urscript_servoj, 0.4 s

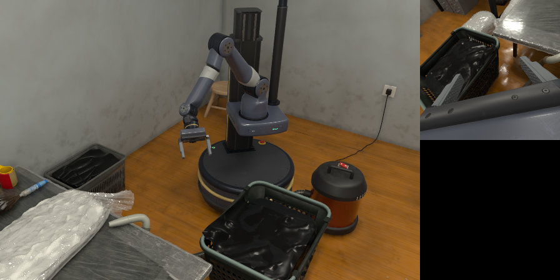R joints 63 49 92 85 49 50, 448 -391 271, 84 2 -55, 1 -100 -1, 110. Torso joints 223. Camera 1889 -659 1229, -83 19 -52, 21 98 2
servoj([1.0968, 0.8477, 1.6072, 1.4903, 0.8547, 0.8645])
rq_move(0)
set_torso([0.223])

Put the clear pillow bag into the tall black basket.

servoj([1.1587, 0.9535, 1.4076, 1.4556, 0.7380, 1.0493])
